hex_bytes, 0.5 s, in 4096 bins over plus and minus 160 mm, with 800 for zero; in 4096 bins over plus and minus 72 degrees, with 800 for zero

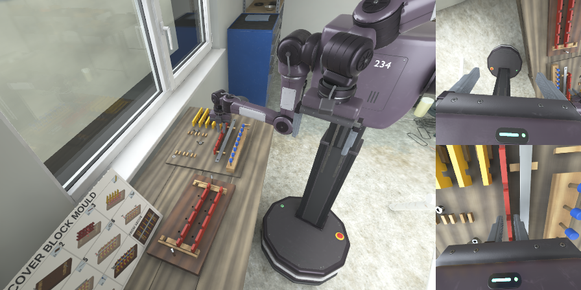R -22 787 1007, 0 100 0, 96 0 -27, 20. L 230 375 425, 0 100 0, -80 0 60, 110. Base. Camera 854, -4 66 75, 100 5 0

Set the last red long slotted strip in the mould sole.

8057FD81C800800800D0F800800800800800800000800800800
